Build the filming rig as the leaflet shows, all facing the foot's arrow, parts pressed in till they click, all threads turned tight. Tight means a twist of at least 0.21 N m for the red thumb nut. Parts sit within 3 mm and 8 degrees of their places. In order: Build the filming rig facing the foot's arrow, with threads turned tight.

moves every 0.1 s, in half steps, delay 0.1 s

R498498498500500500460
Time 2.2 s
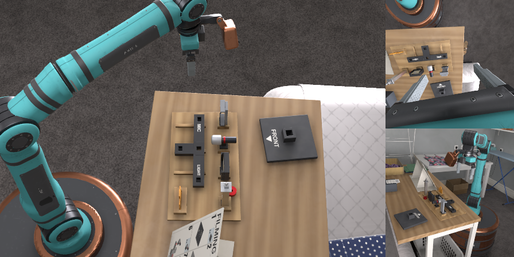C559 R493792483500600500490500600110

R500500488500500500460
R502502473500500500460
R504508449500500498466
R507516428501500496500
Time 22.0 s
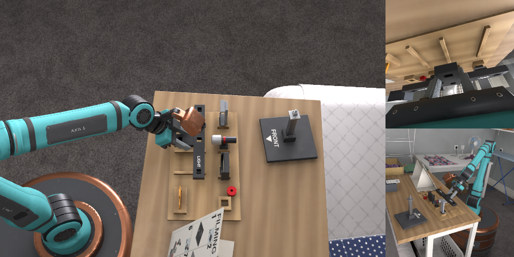C559 R491849445563578499502500600040

R552390510500496500500
R575398515500494498500
R589406515500494498500
R599414513500494498500
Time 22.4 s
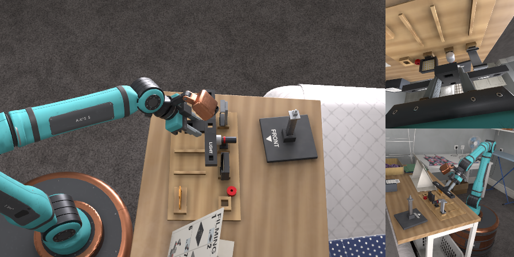C559 R502830447563578500500500600040

R605420514500494498500
R609430514500494498500
R616440517
R620452516502496498500
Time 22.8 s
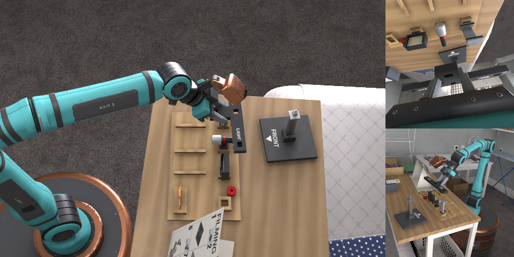C559 R522817449562578503496500600040

R622464518502494498500
R624474516500494498500
R626486517500494498500
R622506518
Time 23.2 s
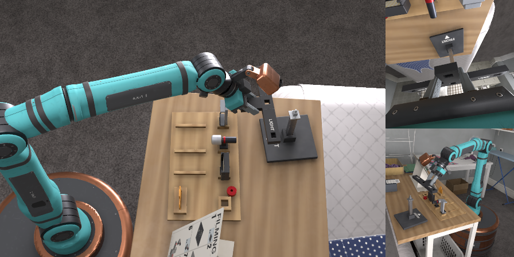C559 R545811452562578505492500600040

R612524515502496498500
R583540512
R552546506
R522540501
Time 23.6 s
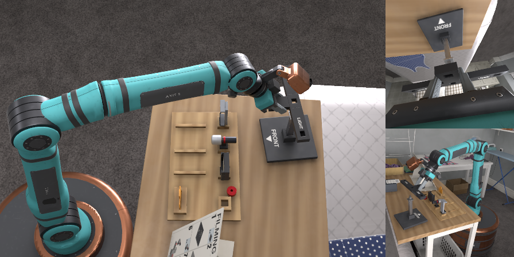C559 R564816455562578507490499600040

R506530499500500498500
R498514498
hold
R498498498
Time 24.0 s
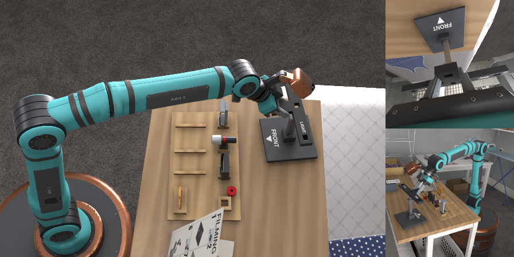C559 R566822455562578507490500600040

hold
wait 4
R498494498
hold
hold
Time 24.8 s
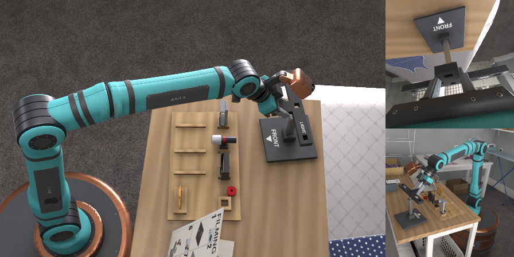C559 R566822455562578507490500599040

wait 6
R498498498
R498500498
R500502498
R500504498
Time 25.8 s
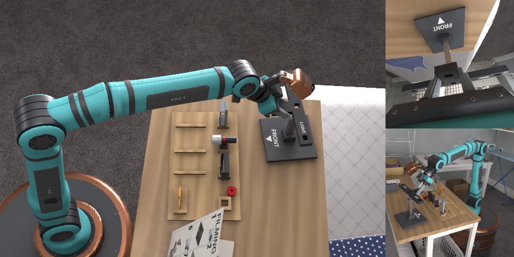C559 R566822455562578507490500599040

R498508498
R498508498
R498508498
R498510498
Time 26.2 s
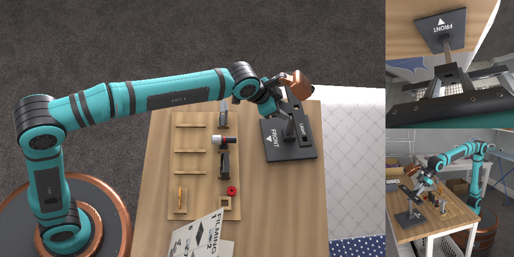C559 R566824455563578507490500599040

R498510498
R498510498
R498508498
R498510498
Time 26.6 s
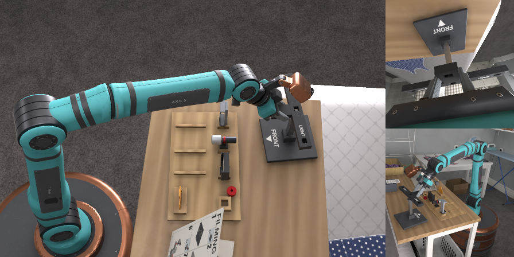C559 R566827455562578507490500599040

R498508498
R498508498
R498508498
R498510498
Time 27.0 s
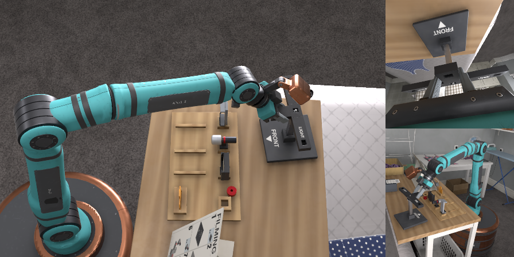C559 R566829455563578507490500599040

R498510500
R498508500
hold
R498500498
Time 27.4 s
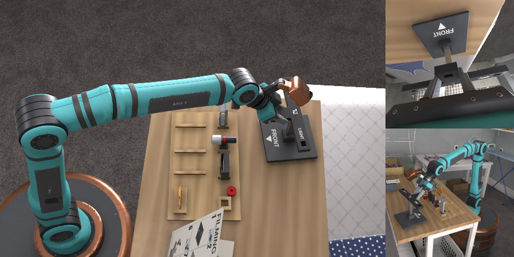C559 R566831455563578507490500600040

hold
hold
R498496498500500500500
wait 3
R498498498500500500513
hold
hold
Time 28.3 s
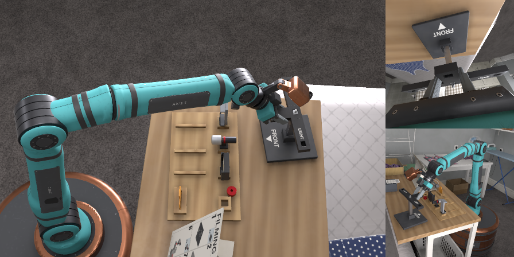C559 R566831455563578507490500599040

hold
R496492499500500500511
R486482498
R471466496
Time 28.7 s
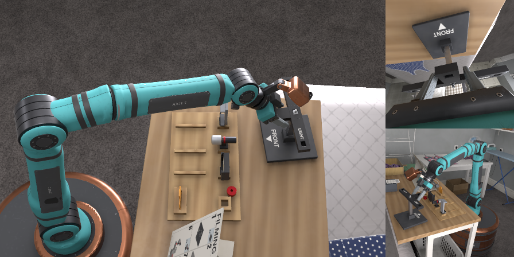C559 R566831455563578507490500599064

R454448493
R440438481500504502500
R431444460503510504500
R433460443505518507500
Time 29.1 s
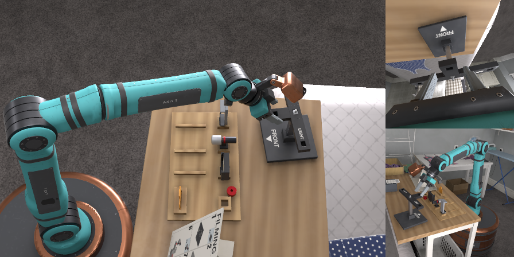C559 R559823454563578506491500600064

R445478442510528511500
R458494448510534515500
R465502455510536515500
R469506456510538515486
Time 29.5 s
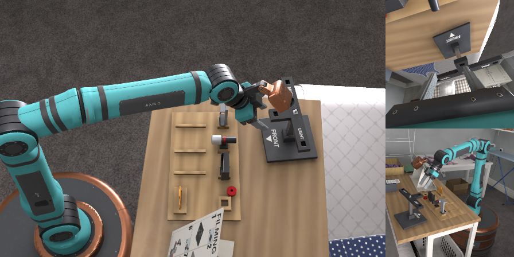C559 R548818444559581501506494600064

R469506456510538515500
R469508456510538515500
R469510458510536515500
R471512458510536515500
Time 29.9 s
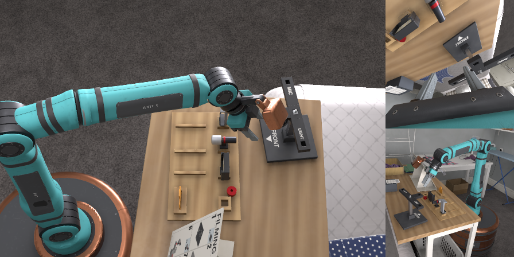C559 R543820436550586494530488595064

R471514458510536515500
R473516458510536515500
R474518460510536515500
R476520461510538515500
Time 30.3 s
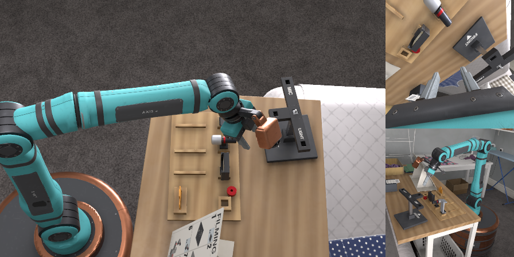C559 R538823428540591490553485584050

R476522461510538515500
R476524461510536515500
R476524463512536514500
R478526463510536515500
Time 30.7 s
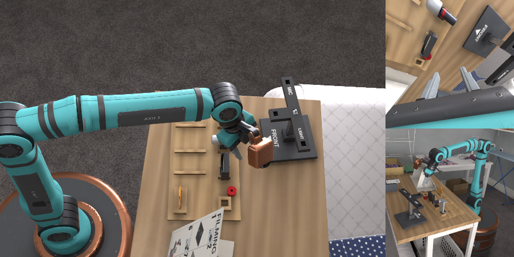C559 R534827421529595489572486568050

R479528467510536515500
R481532467510536515500
R481532468510536515500
R481534470510536515500
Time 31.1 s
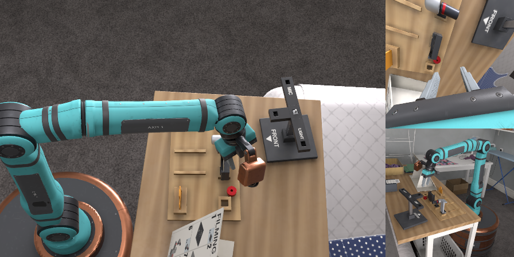C559 R530833415518598491587488548050

R482534472510536515500
R482536474512536514500
R482540474512536514500
R483548478510532513500
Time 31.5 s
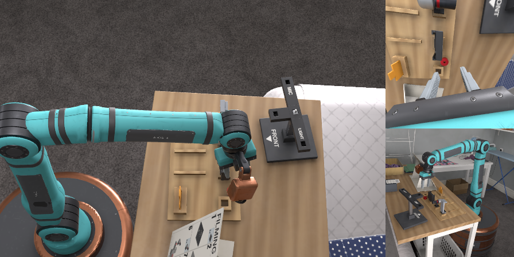C559 R527840410508600495597494525050

R485560484508524511500
R489562492503514506500
R493552497501506504500
R496534499
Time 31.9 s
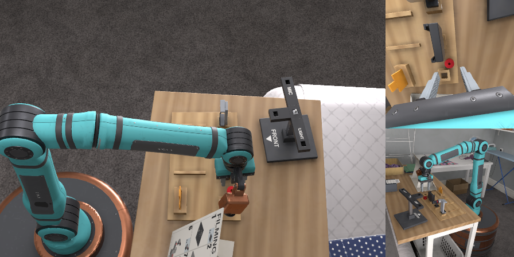C559 R525850407500600500600500509050

R498516500500500500500
hold
hold
R498496500
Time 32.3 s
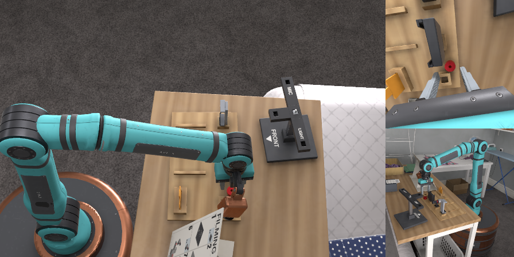C559 R524855406500600500600500508050

hold
R498504500
R498518502
R498536502
R500548502
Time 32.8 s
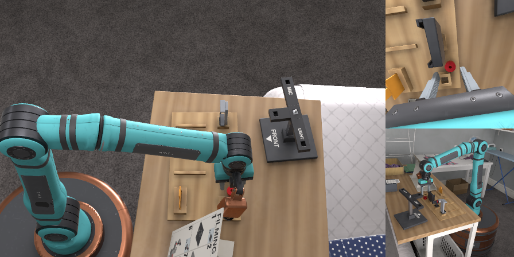C559 R524856407500600500600500508050

R498550502
R498542502
R498528500
hold
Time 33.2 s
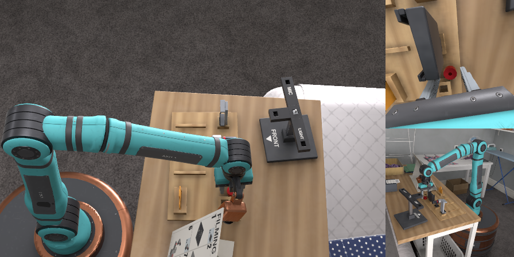C559 R524865407500600500600500508050

hold
R498498500
R498498500500500500460
R498498500500500500460
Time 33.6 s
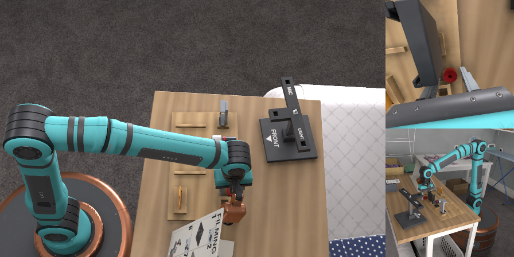C559 R524867407500600500600500508050

R498498500500500500460
R498496500500500500490
R498494500500500500490
R498486500500500500490
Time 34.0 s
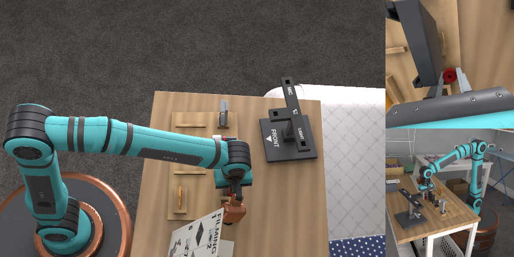C559 R524867407500600500600500508031

R498476500
R498464500
R500462500
R500464500
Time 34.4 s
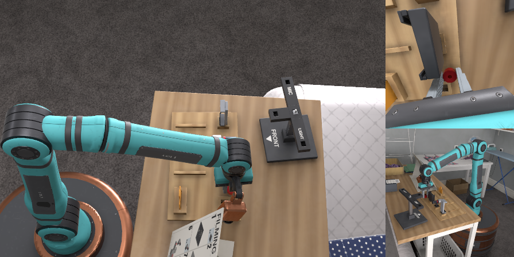C559 R524863407500600500600500508031

R500472500
R498484500
hold
hold
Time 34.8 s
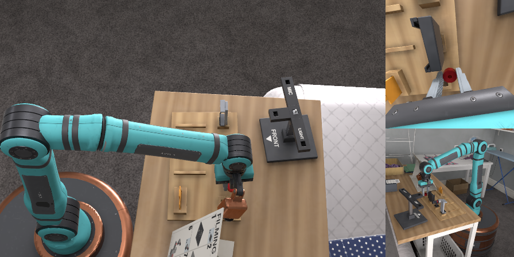C559 R524859407500600500600500508031

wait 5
R500482500
R504464499
R514440498500498500500
R528424498500492500500
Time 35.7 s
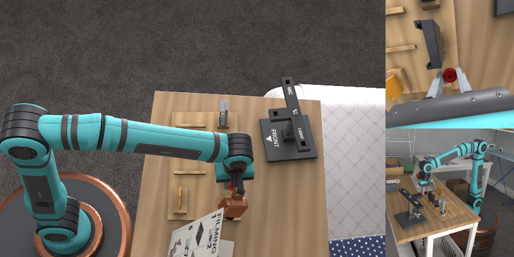C559 R525855407500600500600500508031

R541420504500480500500
R547422515500470500500
R546430525500462500500
R544434534502460498500
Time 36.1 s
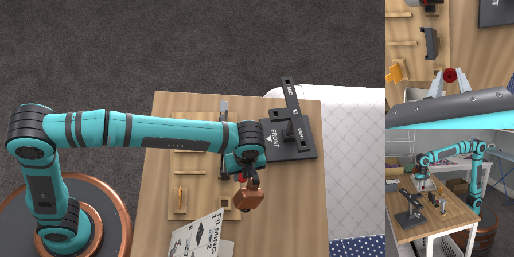C559 R533841408499600500598501522031

R540440538502460498500
R541442542500460498500
R539444545500460500500
R540446549500460500500
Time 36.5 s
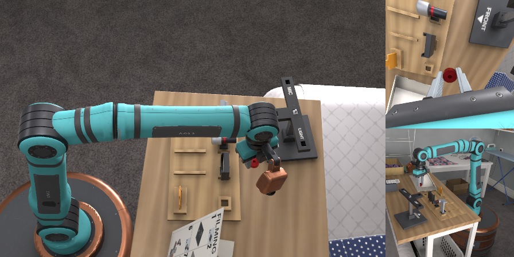C559 R541830415500600500589500546031

R538448549502460500500
R538450551502460500500
R540452553500460500500
R540454553500460500500
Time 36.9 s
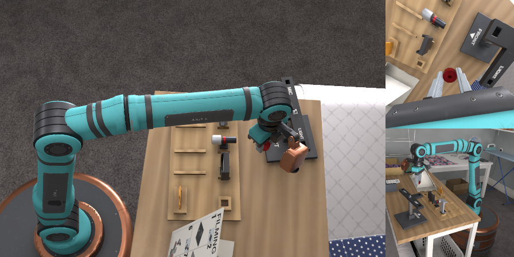C559 R548821424500600500574500568031

R541460556500460500500
R543462556502460498500
R545468558502460498500
R546474560500460500500
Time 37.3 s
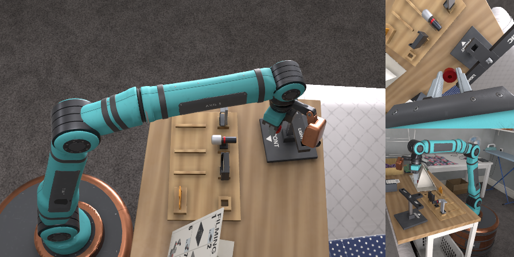C559 R557813435501600500553500585031

R548482562500460500500
R552492565500462500500
R557506566502466500500
R557522568502474500500
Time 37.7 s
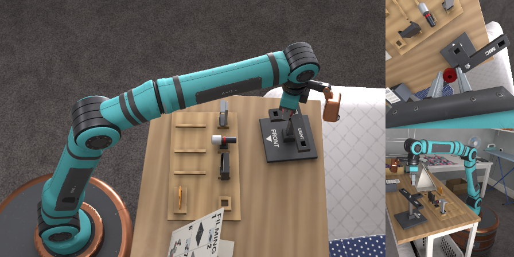C559 R566811446501600499530501595031

R545536556500484500500
R530542538
R513536518
R503526506
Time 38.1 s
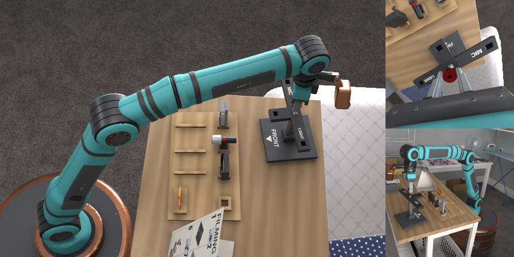C559 R575818456500600499521501598031

R498514498
hold
hold
R500496498
